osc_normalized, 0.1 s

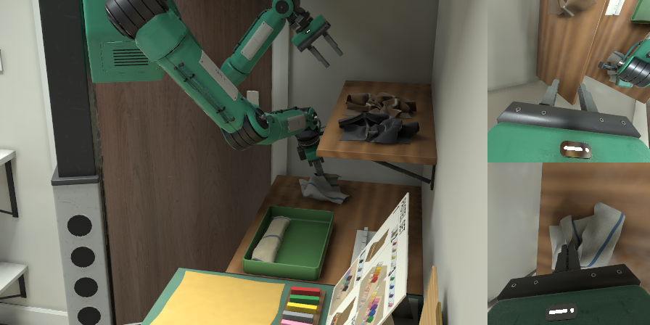R 606 141 861, 34 17 -93, -6 -98 -20, 3. L 626 121 1234, 63 -24 -74, -70 23 -68, 40. Base. Camera 113 -1744 1629, 12 93 -35, 99 -13 -1

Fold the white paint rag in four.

[-0.004, 0.022, -0.009, 0.000, 0.000, 0.000, 0.94, 0.000, 0.000, 0.000, 0.000, 0.000, 0.000, 0.27, 0.000, 0.000, 0.000]
